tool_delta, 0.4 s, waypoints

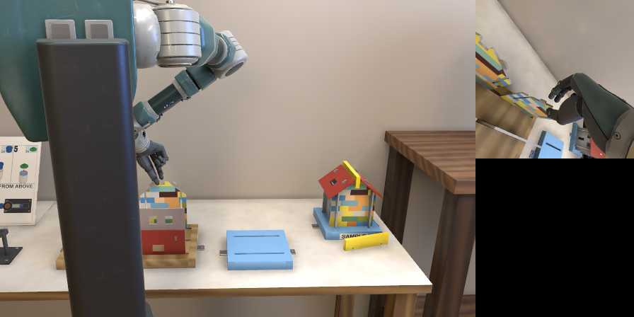R -239 476 1214, 37 93 2, -5 0 100, 18, tips 15 30 124, 24 63 126, 6 64 125, -10 40 66, -22 39 60. Base. Camera 673, 0 32 95, 100 -1 0

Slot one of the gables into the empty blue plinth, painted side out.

R500499538500500500485t500507500i500490500m500492500r500500500l500500500 B500500500
